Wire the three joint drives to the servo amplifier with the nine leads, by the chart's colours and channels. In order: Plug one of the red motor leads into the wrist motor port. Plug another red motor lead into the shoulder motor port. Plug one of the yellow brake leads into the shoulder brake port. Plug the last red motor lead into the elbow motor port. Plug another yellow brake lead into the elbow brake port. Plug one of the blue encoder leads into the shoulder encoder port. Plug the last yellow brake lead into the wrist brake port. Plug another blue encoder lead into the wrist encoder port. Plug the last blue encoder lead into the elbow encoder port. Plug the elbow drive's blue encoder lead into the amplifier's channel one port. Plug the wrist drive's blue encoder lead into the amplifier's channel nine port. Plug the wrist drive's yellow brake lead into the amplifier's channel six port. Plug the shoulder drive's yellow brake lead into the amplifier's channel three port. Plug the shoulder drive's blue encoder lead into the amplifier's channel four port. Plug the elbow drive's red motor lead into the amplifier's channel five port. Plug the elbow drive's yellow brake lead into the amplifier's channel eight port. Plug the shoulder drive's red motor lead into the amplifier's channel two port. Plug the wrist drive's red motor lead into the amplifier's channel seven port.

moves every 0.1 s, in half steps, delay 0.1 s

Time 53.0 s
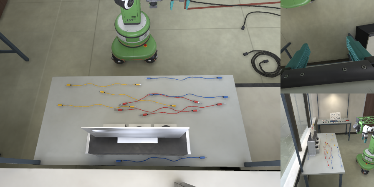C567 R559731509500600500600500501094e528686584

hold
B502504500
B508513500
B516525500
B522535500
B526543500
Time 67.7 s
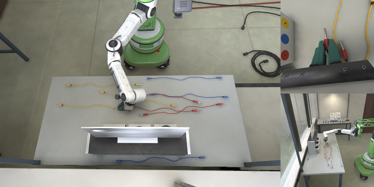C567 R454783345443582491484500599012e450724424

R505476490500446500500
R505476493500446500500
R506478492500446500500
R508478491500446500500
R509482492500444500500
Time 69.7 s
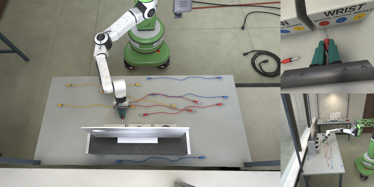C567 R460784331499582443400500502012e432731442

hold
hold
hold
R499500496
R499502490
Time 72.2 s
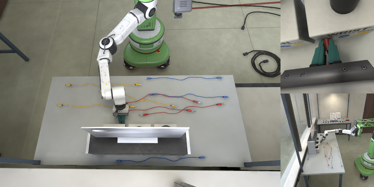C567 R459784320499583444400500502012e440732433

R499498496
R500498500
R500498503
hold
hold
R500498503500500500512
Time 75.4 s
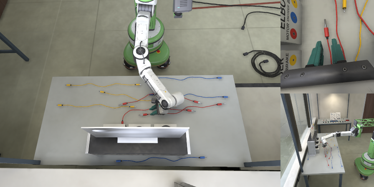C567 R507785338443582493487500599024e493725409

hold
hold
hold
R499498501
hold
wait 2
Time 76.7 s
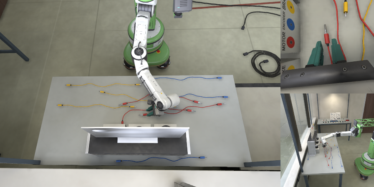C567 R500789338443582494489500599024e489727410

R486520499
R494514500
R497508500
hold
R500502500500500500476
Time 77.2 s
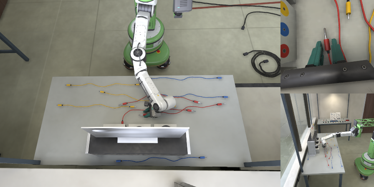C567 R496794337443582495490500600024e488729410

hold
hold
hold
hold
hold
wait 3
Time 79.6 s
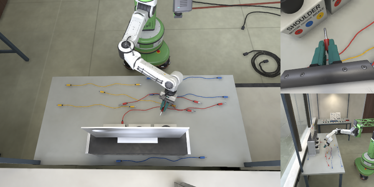C567 R526775339476582448409500541012e472717414

R553518493500450500500
R544526474499456499500
R534532457499466499500
R518530454500480500500
R505522463500492500500
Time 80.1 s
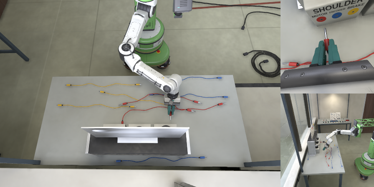C567 R538782333498582443400500504012e472722414

R498512480
hold
hold
R500498500
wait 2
R501498499
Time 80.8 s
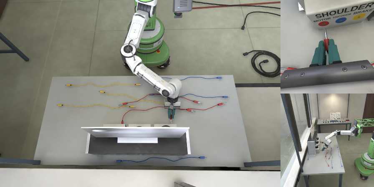C567 R538784329499582443400500502012e474725413

R500498494
R502500490501500499500
R501500489
R501500489
R498498489
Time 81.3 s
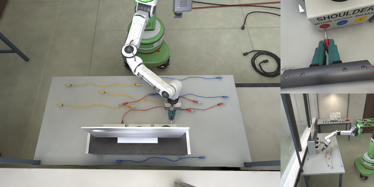C567 R539784327499582443400500502012e476725413

R499498490
R501498492
R501498492
R499500493
R499500493
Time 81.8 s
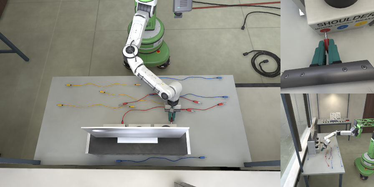C567 R539784324499582443400500502012e477725412

R501500492
R499498490
R499498487
R500500484
R500500484
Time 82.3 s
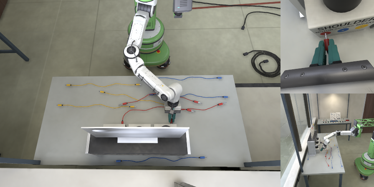C567 R538784322499583444400500502012e479726412

R501498486
R500498484
R498498480
R500498476
R500498479
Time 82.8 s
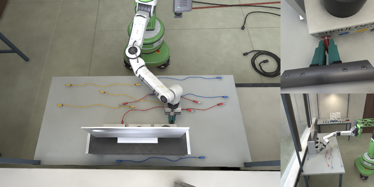C567 R538784320499583445400500502012e481726411

hold
hold
R500498494
R500498500
hold
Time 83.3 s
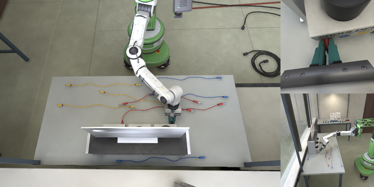C567 R538784319499583444400500502012e482726411

R501498501
hold
hold
R501498501500500500512
hold
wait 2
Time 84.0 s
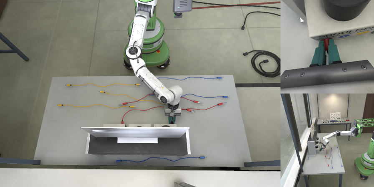C567 R538784319499582443400500502012e482726411

R499498501
hold
R498488507
R499468523500498500500
R481458536500488500500
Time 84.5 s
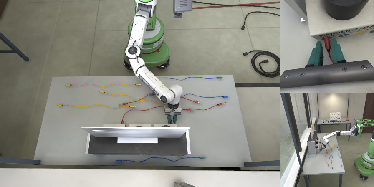C567 R539783320499582443400500502024e481725411

R452460542500472500500
R427474544500458500500
R414488539500450500500
R410498534500446500500
R409500533501446499500
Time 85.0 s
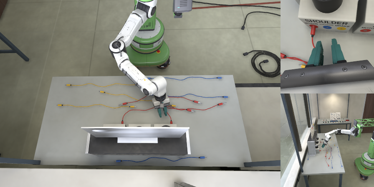C567 R522775330517582446405500470024e458724420

R407500531501446499500
R406502533500446497500e440552556
R407500534499446499500e453548550
R409500536500446500500e466536540
R409500536500446500500e478528530
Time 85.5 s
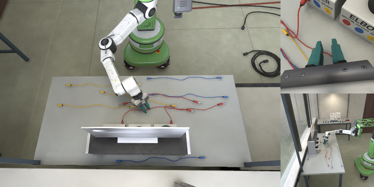C567 R498775339541582460431500428024e438735435

R406502535500446500500
R406502535500446500500
R406500538500446500500
R413510534500448500500
R426526531500454500500
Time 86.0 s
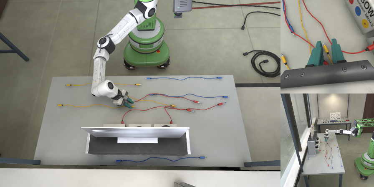C567 R472776349556581484473500404024e435738440

R450538523501466501500
R478540511501482501500
R497532503500492503500
R501516501
hold
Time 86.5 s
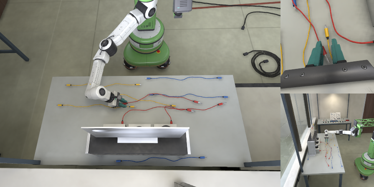C567 R464784352558582497494500400024e438739437

R500500500
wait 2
R511506498
R524514497
R537522497500498500500
R541524495
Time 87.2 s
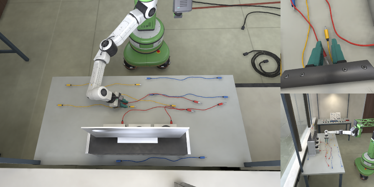C567 R466786352557582497494500400024e439740436

R536528498500498500500
R526528499
R514522498
R507514499
R503508500
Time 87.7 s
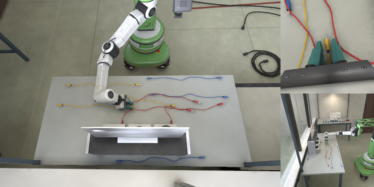C567 R474793351557582498496500400024e441745435

hold
hold
R500500500500500500476
hold
hold
hold
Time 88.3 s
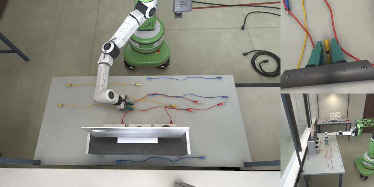C567 R475794351557582498496500400024e441745436

hold
hold
hold
hold
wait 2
R503474500
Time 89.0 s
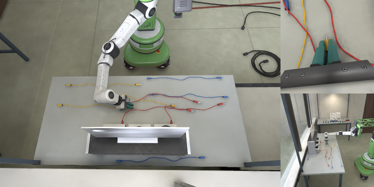C567 R474794351557582497496500400010e441745436

R507448499500506500500
R523436490500524500500
R541444483500540500500
R551456479500550500500
R552468478500554497500
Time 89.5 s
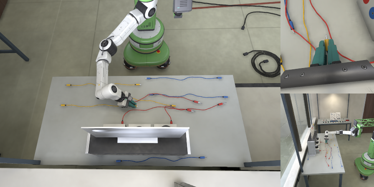C567 R481782349555582486475500403010e438741438

R552476478500554497500
R552480478500554500500
R551482479500556500500
R552486480500556500500
R551492482500554500500
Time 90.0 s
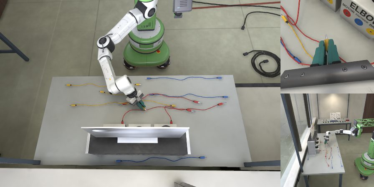C567 R495776343542582461431500428010e434738440

R549498480500554500500
R549502480500556500500
R549504483500556500500
R549506483500556500500
R547512480500554500500
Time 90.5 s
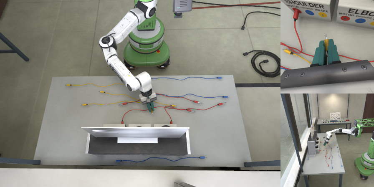C567 R508776338517582446405500470010e441727432

R540522464500546500500
R529530448500536500500
R516528449500522500500
R505522461
R500512479
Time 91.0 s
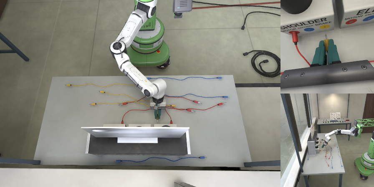C567 R516782328499582443400500501010e458725420

R499504493
hold
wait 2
R502500496
R501500492
R501500489
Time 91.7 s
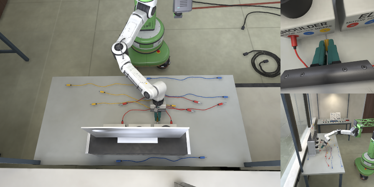C567 R516784325499582443400500502010e461726419

R501500489
R501500489
R499498490
R499498493
R499498493
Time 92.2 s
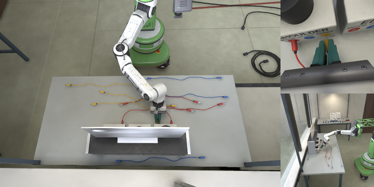C567 R516784322499582443400500502010e463727418

R501498492
R499498490
R499498487
R499498487
R500500484
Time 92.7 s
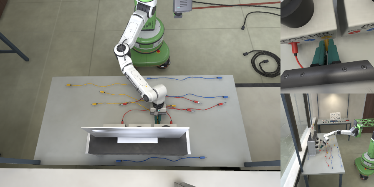C567 R516784320499583444400500502010e464727417

R498500483
R500500484
R499500493
R500500497
R500498503
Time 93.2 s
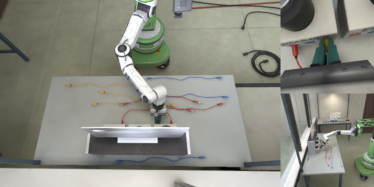C567 R516784319499583444400500502010e466727416

hold
R500498503
hold
hold
R500498503500500500514
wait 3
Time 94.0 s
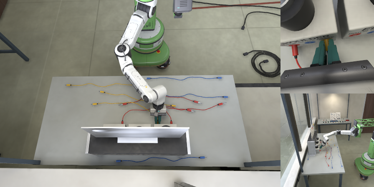C567 R516784319499582443400500502011e465727417

hold
hold
R501490507
R500472521500502500500
R489460536500510500500
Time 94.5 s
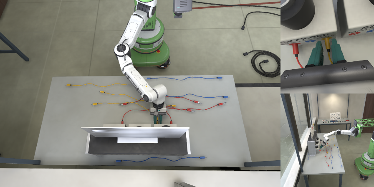C567 R517783320499582443400500502024e464727417

R470460551500526500500
R451470557500540500500
R440486553501548501500
R437498550503552500500
R438500547500554500500
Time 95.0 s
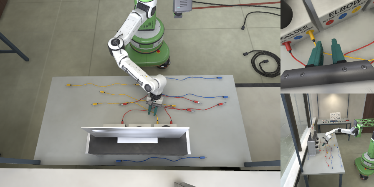C567 R506775333482582446405500532024e456719421

R438500547500554500500
R437502550501554501500
R437502550501554501500
R439500552501552501500
R439500552503552500500e484510512
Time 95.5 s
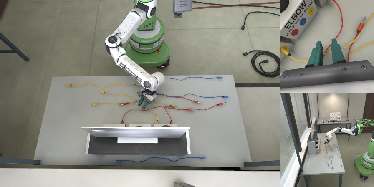C567 R489775346458582460431500573024e452717423

R439500552501554499500e485510508
R443510548500552500500
R446526542501544501500e490504506
R456540531501532501500e493502504
R472538514500518500500e497506500
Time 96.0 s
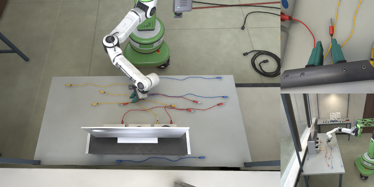C567 R474779358446582482469500595024e448719426

R487530503
R496516501
hold
hold
R501500499500506500500
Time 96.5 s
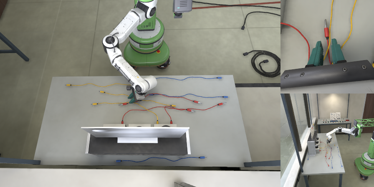C567 R471784360445582485474500597024e447720427

R501500499501512501500
hold
R500498500500504500500
R500498500
hold
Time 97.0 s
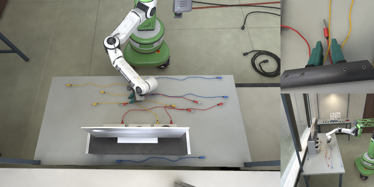C567 R471784359444582489480500598024e449721425

hold
hold
R483500496500500500495
R466502492
R450502488
R441502488
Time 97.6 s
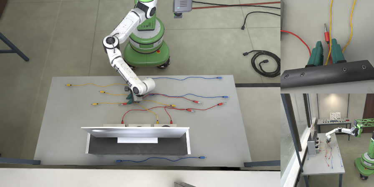C567 R467785358444582489480499598024e448721426

R434504486
R434504486
R437508486
R444514488
R462526491
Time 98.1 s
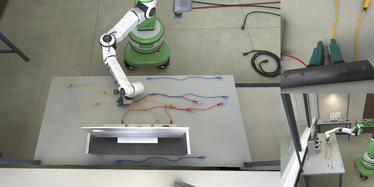C567 R450787354444582489480499598019e442721430

R480534496
R496530498
R500520500499500501503
R500510503
R500502506
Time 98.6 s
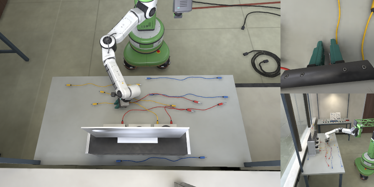C567 R446793353444582489480500598019e442725431

hold
R503500503
R517500504
R532500506
R542500508
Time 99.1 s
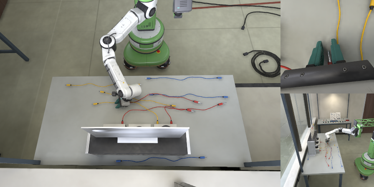C567 R448794354443582488480500598022e441725431

R542500508
R543500510
R542500508
R534500508
R524500506
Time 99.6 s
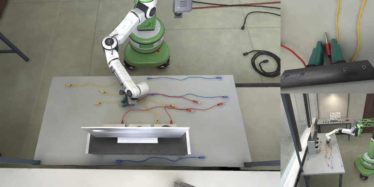C567 R459794357443582488480500598022e445725428

R513500502
R506500500
hold
R500500500500500500478
hold
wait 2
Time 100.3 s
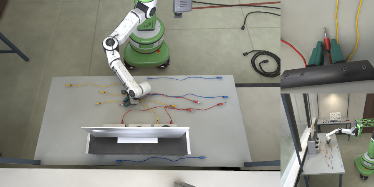C567 R461794357443582488480500598022e446725428

hold
hold
hold
hold
R475486496
R454470490500498500500
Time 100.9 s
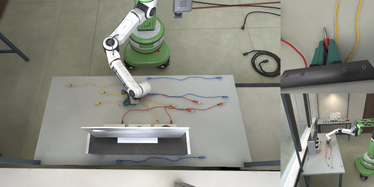C567 R462794357443582488480500598012e446725428

R465444485499486499500
R497428481500472500500
R531438478500458500500
R555462475500448500500
R567476476500444500500
